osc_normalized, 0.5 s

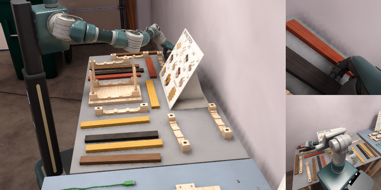R 722 -43 17, 1 0 -100, 93 -38 1, 32, tips 15 23 124, 24 70 125, 6 70 125, -10 40 63, -21 40 57. Base. Camera -305 -1749 796, 39 80 -46, 89 -45 -5

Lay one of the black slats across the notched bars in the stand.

[-0.006, 0.001, 0.570, -0.003, 0.005, 0.000, 0.64, -0.009, -0.031, 0.022, 0.000, 0.012, 0.005, 0.002, 0.011, 0.007, 0.000, 0.003, -0.018, -0.003, 0.003, -0.015, 0.000, 0.000, 0.000]
